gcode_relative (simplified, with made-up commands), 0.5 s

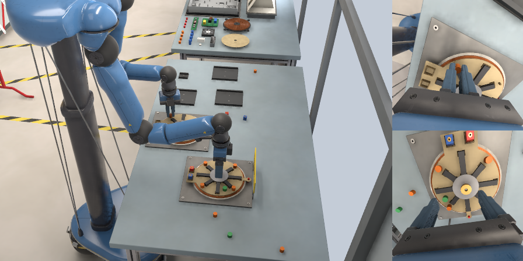R 490 -282 971, 0 0 -100, 8 100 0, 86. L 270 128 914, 0 0 -100, 99 16 0, 13. Base. Camera 411 -1471 2174, -1 76 -65, 100 1 0

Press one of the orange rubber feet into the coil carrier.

T2 G91 G1 X-0.3 Y0.4 Z-13.2 A0.0 B0.0 C0.0 S0.5
